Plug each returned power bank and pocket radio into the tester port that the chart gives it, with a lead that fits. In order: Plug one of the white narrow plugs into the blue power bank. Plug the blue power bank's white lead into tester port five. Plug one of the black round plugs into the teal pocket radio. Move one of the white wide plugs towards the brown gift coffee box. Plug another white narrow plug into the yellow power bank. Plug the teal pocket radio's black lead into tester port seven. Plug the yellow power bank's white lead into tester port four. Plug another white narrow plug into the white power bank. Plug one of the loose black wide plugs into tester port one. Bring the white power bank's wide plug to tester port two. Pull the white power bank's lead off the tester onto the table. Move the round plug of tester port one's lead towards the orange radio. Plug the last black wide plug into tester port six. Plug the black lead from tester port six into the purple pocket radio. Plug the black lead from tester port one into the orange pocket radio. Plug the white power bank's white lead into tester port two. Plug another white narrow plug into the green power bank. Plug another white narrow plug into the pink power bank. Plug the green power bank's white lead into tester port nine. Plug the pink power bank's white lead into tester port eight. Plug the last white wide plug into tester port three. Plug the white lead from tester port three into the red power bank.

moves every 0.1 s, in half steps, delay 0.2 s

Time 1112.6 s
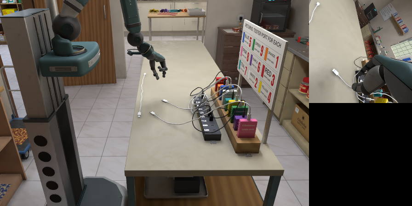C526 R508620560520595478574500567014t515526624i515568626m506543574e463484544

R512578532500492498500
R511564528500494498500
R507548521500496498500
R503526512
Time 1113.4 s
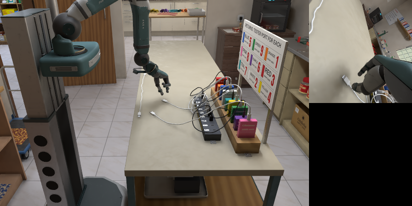C526 R512642569523595479569500572014t515526624i515568626m506543574e476503553

R501522498500502502500
R505544495502504501500
R507550494502506501500
R505544495
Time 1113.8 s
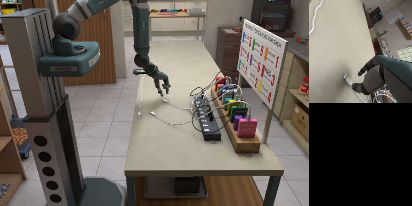C526 R512647568522595479570500571014t515526624i515568626m506543574e478508554

R503532497
R501520498500502500500
R501510498
hold
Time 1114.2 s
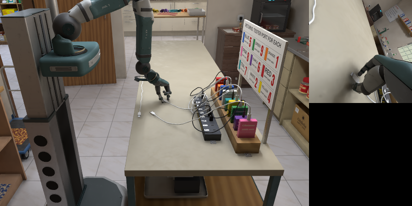C526 R513654568521596479572500570014t515526624i515567626m506543574e482515555

R500506498500500500500
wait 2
Rt501505500i500494500
hold
Ri500493500
Rt500505500i501492500
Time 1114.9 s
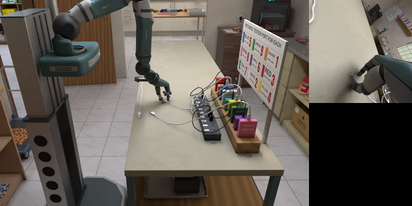C526 R513654568521596479572499570011t515528624i515566626m506543574e482515555

Rt500505500i501492499
Rt500504500i501490499
Rt501500500
Rt500504499i501491498
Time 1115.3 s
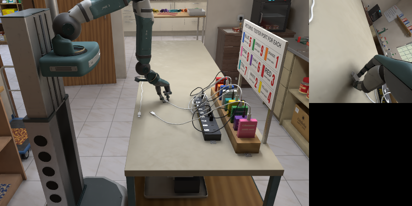C526 R513654568521596480572499570004t515533625i515562627m506543574e482515555

Rt501506498i502490497m500500497
Rt501508498i502490497
Ri502489497m500500497
Rt500507498m500500497
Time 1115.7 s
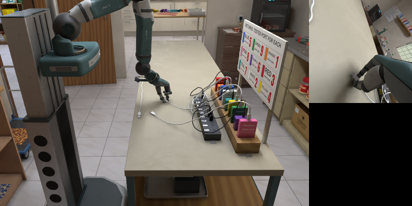C526 R514654568522596480572498570003t515533624i515560627m506543572e482515555

R497506497501502504500m500500497
R499506494509516510500
R502506493518532516500m500500497
R504506491523540519500
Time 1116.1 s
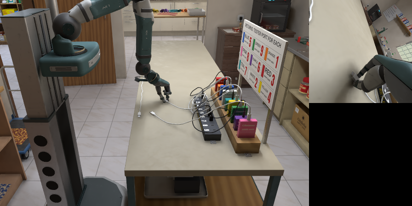C526 R513654568518597482575498566003t515534624i515560627m506544569e482515554

R504506491525542518500
R502508491525542517500
R501508489526542514500
R501508489527542510500
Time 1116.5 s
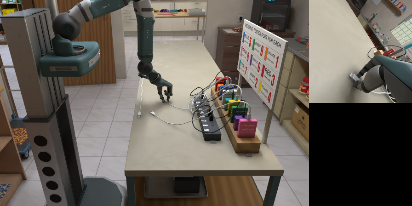C526 R514654568503600497591498540003t514533624i516559627m506544566e482514552

R501508489529542507500
R501506489529540507500t503508498i501492497
R501506489530540505500
R502508491532540502500
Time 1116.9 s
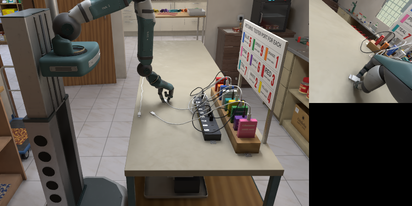C526 R514654567500598518599498511003t513533624i516558627m506544566e484516550

R500508494533538498500
R500508494536538495500
R500510494537536493500
R502510493537534491500
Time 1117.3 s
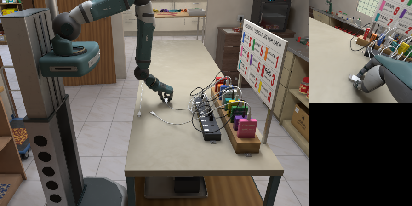C526 R515654566509591540598499482003t514533624i516559626m506544566e486520549

R502512493538532488500
R503512495539528484500
R505514495541526482500
R507514494542522479500
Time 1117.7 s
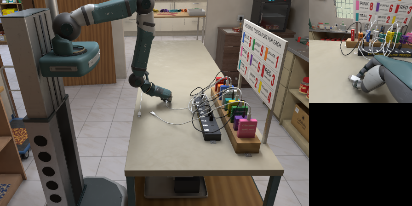C526 R515655566527575560591499460003t517532624i516559626m506544566e489531548

R507516494542520477500
R509518496542516477500
R507516496540514478500
R505514497525508485500
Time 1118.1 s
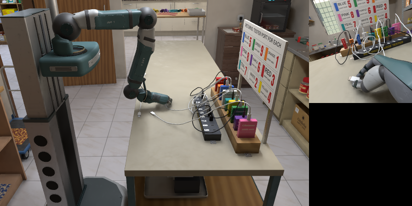C526 R518656566548548574584499446004t517531625i517557626m506544566e491548548

hold
hold
hold
R502506500
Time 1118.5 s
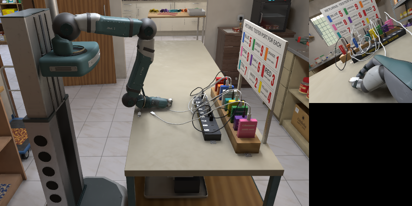C526 R518656566553536577582500443004t518531625i517556626m506543566e490555548

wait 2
Rt498515496i501488496m500501500
Rt499521494i502483494
Rt500522493i503481493m500501498
Rt500522493
